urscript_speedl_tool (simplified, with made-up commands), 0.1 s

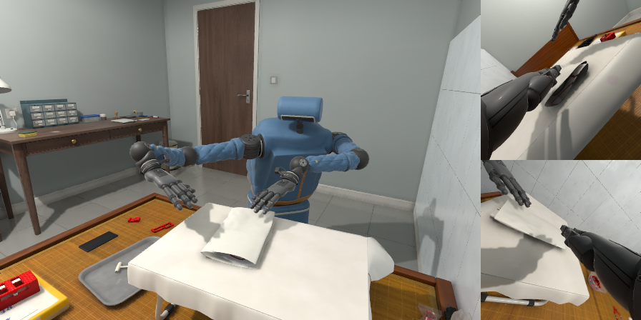R -211 392 783, 18 97 -16, 73 -24 -64, 28, tips 58 103 74, 33 143 96, 6 153 102, -22 142 100. L 113 459 878, -21 95 -23, 64 31 70, 28, tips 58 -103 74, 33 -143 96, 6 -153 101, -22 -144 97. Camera 732, 0 28 96, 100 -1 0

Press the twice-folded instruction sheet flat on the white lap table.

right: speedl(in_tool([0.000, 0.000, 0.000, 0.00, 0.00, 0.00]), a=5)
right: rq_move(180)
right: set_thumb([0.000, 0.000, 0.000])
right: set_index([0.000, 0.000, 0.000])
right: set_middle([0.000, 0.000, 0.000])
right: set_ring([0.000, 0.000, 0.000])
left: speedl(in_tool([0.000, 0.000, 0.000, 0.00, 0.00, 0.00]), a=5)
left: rq_move(182)
left: set_thumb([0.000, 0.000, 0.000])
left: set_index([0.000, 0.000, 0.000])
left: set_middle([0.000, 0.000, 0.000])
left: set_ring([0.000, 0.000, 0.000])
